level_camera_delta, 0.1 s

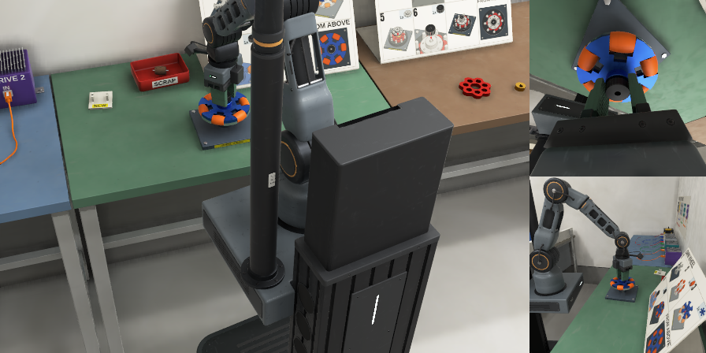R -81 1110 1479, 0 100 0, 44 0 90, 33. Base. Camera 1207, 1 68 73, 100 -2 0

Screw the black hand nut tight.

R500500500500501500527 B500500500
